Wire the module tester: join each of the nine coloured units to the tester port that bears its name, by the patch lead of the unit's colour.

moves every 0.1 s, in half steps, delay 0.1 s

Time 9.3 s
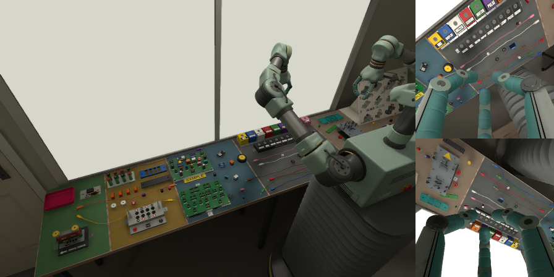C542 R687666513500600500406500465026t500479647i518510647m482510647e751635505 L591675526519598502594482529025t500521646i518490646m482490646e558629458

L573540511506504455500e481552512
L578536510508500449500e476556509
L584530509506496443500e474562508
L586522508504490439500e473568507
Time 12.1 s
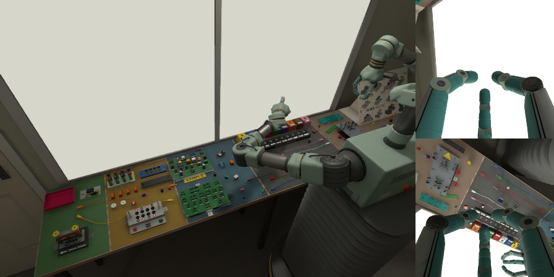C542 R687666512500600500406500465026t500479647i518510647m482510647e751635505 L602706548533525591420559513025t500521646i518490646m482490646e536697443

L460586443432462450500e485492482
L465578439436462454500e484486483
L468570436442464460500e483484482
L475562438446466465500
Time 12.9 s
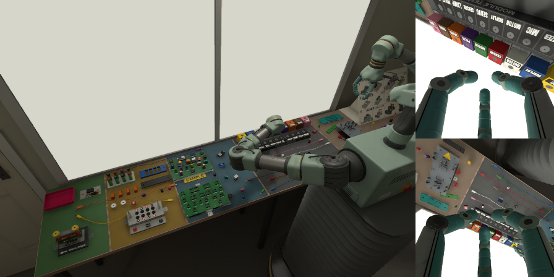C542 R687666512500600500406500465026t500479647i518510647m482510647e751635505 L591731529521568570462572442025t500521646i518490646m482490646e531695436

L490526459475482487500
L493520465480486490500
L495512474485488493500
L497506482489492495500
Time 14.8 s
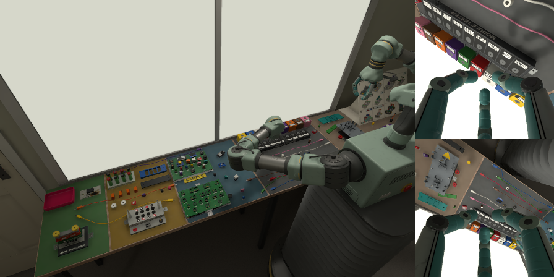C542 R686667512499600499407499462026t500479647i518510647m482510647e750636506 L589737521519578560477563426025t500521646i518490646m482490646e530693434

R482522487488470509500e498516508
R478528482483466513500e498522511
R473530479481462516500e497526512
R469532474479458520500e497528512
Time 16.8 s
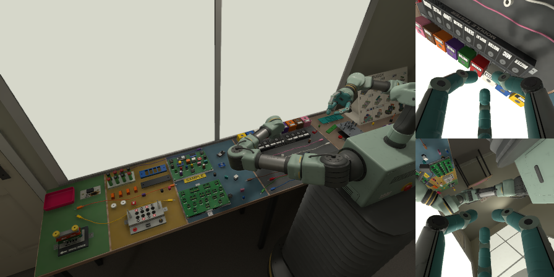C542 R643674493428520434523417449026t500479647i518510647m482510647e752668512 L589737521519578560477563426025t500521646i518490646m482490646e530693434

R441490597469564532500e502546497
R448504609469568521500e502542497
R458516615469570509500e500542496
R466526618468568499500e499534497
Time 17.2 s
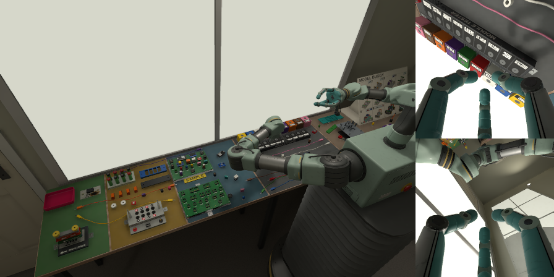C542 R632671509409493460526414456026t500479647i518510647m482510647e753675511 L589737521519578560477563426025t500521646i518490646m482490646e530694434

R477536615467566492500e498534496
R486548611466562486500e497530498
R496560603465560481500
R504570594463556475500
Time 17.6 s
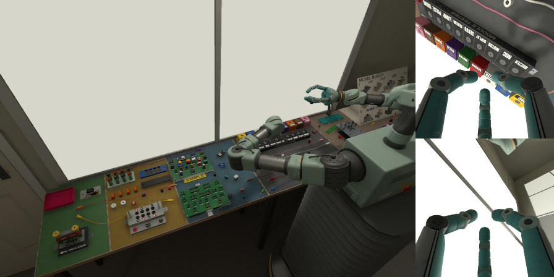C542 R627677529400491498509407465026t500479647i518510647m482510647e754681510 L589737521519578560477563426025t500521646i518490646m482490646e530693434

R511580582463552473500e493520500
R519586570465546469500e493520500
R525594555466540468500e493520500
R532596540466536463500e493518500
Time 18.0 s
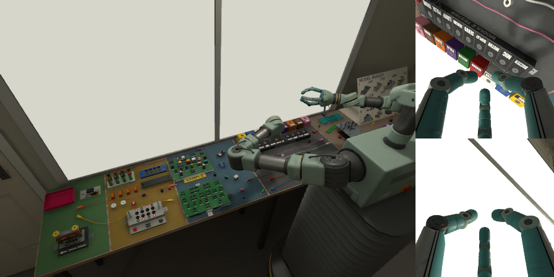C542 R629690545404508527488402486026t500479647i518510647m482510647e753684510 L589737521519578560477563426025t500521646i518490646m482490646e530693434

R535598528467532461500e493518500
R537596516469528462500e493516500
R541594506472524462500e493514500
R542588497473520463500e493514500
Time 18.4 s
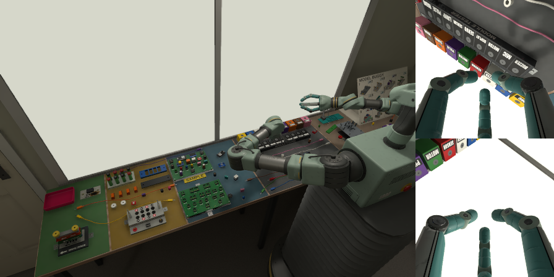C542 R634707552415533541467406508026t500479647i518510647m482510647e753687509 L589737521519578560477563426025t500521646i518490646m482490646e530693434

R544582489473516463500e493512500
R541574483476512467500e493512500
R540566480478510468500e495510501
R537560478480506471500e495508501
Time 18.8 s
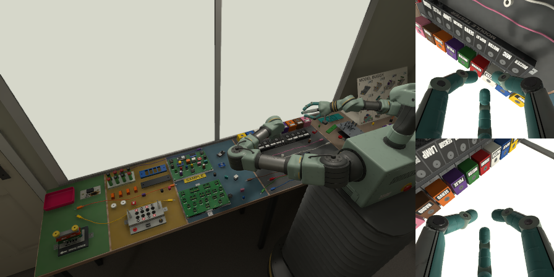C542 R642722551428555542451417526026t500479647i518510647m482510647e752689509 L589737521519578560477563426025t500521646i518490646m482490646e530693434

R535550477482504472500e492510502
R531542476484504476500e495508501
R527534479486502480500e492506502
R521528480489502484500e495506501
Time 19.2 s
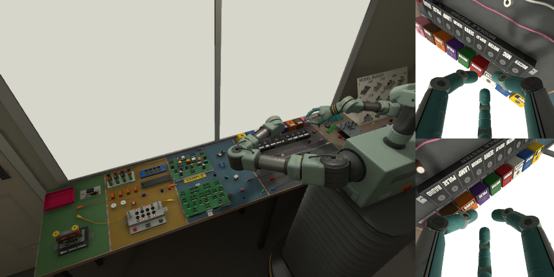C542 R648732547439570537440429536026t500479647i518510647m482510647e752691509 L589737521519578560477563426025t500521646i518490646m482490646e530694434

R519520484492500486500e495506501
R513514487495500490500
R508508491
hold
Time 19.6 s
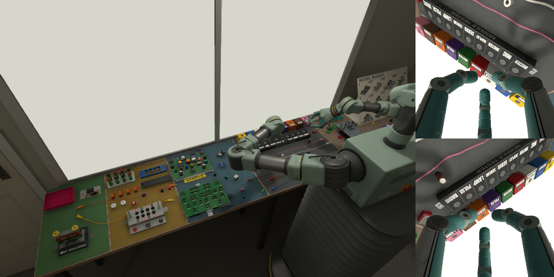C542 R651736545445577534435436540026t500479647i518510647m482510647e752692509 L589737521519578560477563426025t500521646i518490646m482490646e530694434

hold
R502498497
hold
hold
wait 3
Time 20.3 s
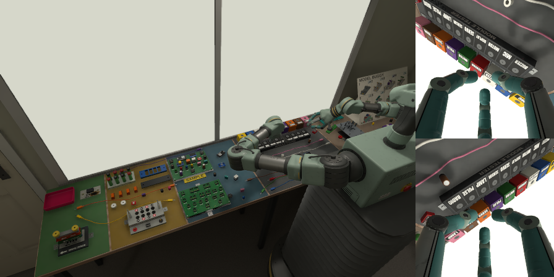C542 R652737544446578533434437541026t500479647i518510647m482510647e752692509 L589737521519578560477563426025t500521646i518490646m482490646e530694434

R501496498
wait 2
R503498495499498495500 L500498493498504503500
R509498489499494490500 L501498487494506506500
R516498482498490480500 L503498476487512513500
R523498474497484475500 L504500467481516519500
R529500468497480466500 L506500459477520523500
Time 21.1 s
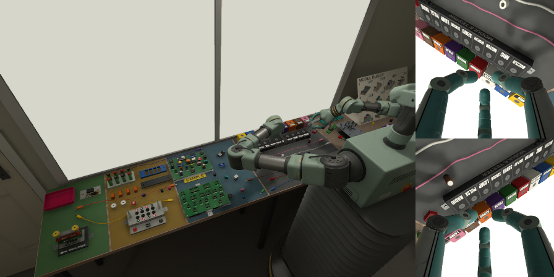C542 R653737543449580531430440539026t500479647i518510647m482510647e752691509 L589737519518580557473560425025t500521646i518490646m482490646e529692435

R532500463497476463500 L507502453473522526500
R534502460497476458500 L508502451469524528500
R534502460495474457500 L507502450468526530500
R534502460495474457500 L507502450468526530500
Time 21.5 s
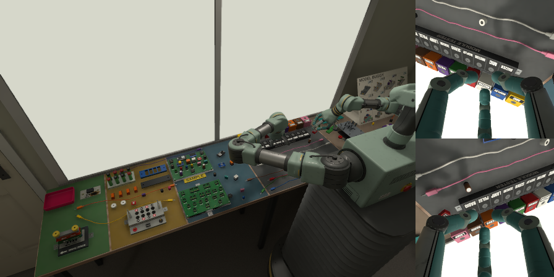C542 R658738538462589524416456531026t500479647i518510647m482510647e750685511 L589738512513589543456544422025t500521646i518490646m482490646e530686439

R534502460495474457500 L507502450468526530500
R534502460495474457500 L508502449469526528500
R535502458495476457500 L508502449469526528500
R535502458495476457500 L508502449471524529500
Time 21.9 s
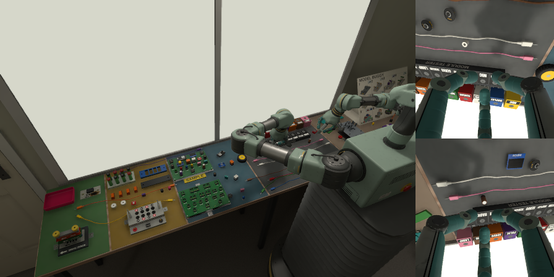C542 R664739531481597518404478518026t500479647i518510647m482510647e745679514 L590739504502597526439522423025t500521646i518490646m482490646e534679446

R535502458495474457500 L507504450470524531500
R534502460495474457500 L507504450470524531500
R534504460495474457500 L507504450468526530500
R534504460498476457500 L508504449469526528500e544476548
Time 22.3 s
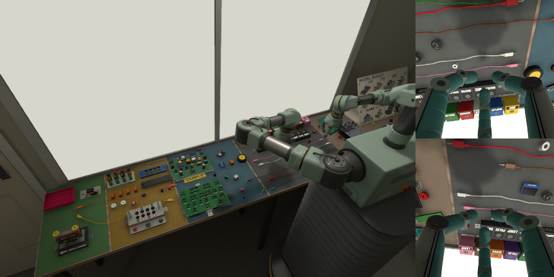C542 R671740525503599514400502504026t500479647i518510647m482510647e739674517 L591740496488599510427498431025t500521646i518490646m482490646e539672453

R533504457498476457500 L506504448469526528500
R533504457498474457500 L506506448468524530500
R534508455495474457500 L506508448470524531500
R540524454495474457500 L507526441470524531500
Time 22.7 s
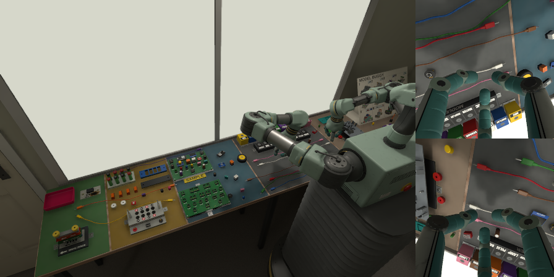C542 R677741518524596515404526490026t500479647i518510647m482510647e730669520 L591741487473596496420475445025t500521646i518490646m482490646e546667461

R544544450494476459500 L508546437471524529500
R544568450496480465500e445544506 L509568435474522524500
R541580452497484470500e454568503 L508580437479518520500
R531574460499488478500 L505572449485512514500
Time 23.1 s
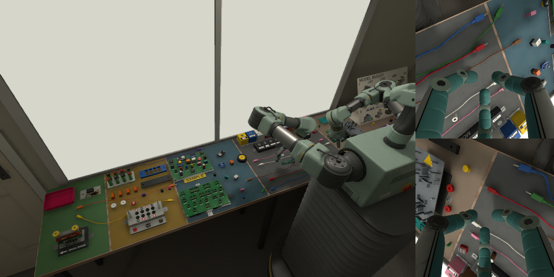C542 R684747511543589517415546476026t500479647i518510647m482510647e720669522 L592747477456588485420454462025t500521646i518490646m482490646e556668469

R523554470499492486500 L505556461489508510500
R513530482500494493500 L502532478
L503514488
hold
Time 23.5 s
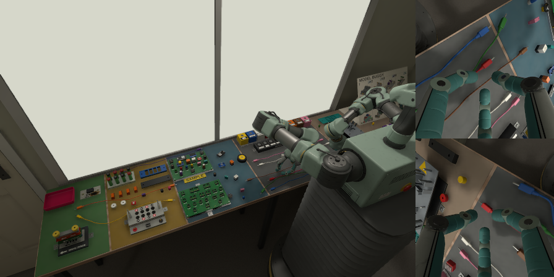C542 R689757506551584519421554471026t500479647i518510647m482510647e715678522 L593758470449584481422445470025t500521646i518490646m482490646e562676472

hold
hold
R503502499502500497500 L493502496498500503500
R507508504502500492500 L484508492498500508500e501516498
R512518507507500485500 L472516488493500515500
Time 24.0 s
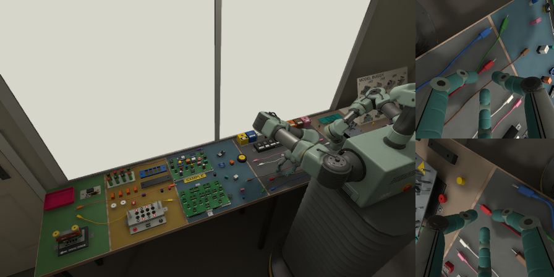C542 R689758506552584519422555471026t500479647i518510647m482510647e715679522 L593758470449584481422445470025t500521646i518490646m482490646e562676472

R516524512509500482500 L464522483493498519500
R516528512509500482500 L464526483491498518500
R514530511508500484500 L470528484493498515500
R510530506 L480528490495500511500
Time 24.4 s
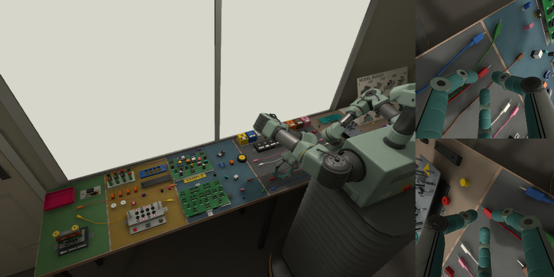C542 R691761508559578522427563473026t500479647i518510647m482510647e711681522 L587762468441578478427437472025t500521646i518490646m482490646e563679472

R508528502 L488528493
R504526500501500498500 L493528496
R505524499 L496524495
R503516499 L498516496
